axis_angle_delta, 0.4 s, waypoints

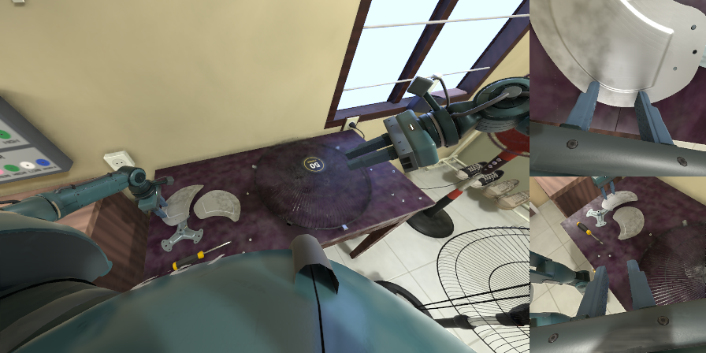R 419 -115 1132, 0 77 -64, 100 0 0, 24. L 393 491 764, 3 -6 -100, -89 -47 0, 43. Base. Head 11 49. Camera 105 14 1395, 65 13 -75, 20 -98 0

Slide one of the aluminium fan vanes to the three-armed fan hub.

right position: 0.1 0.1 -0.1; rotation: -0.70 0.71 0.02 0.1
left position: 0.3 -0.2 -0.1; rotation: -0.81 -0.08 -0.58 0.6; gripper: 4.4
base: 0.0 0.0 0.0
head: 0.0 -0.2
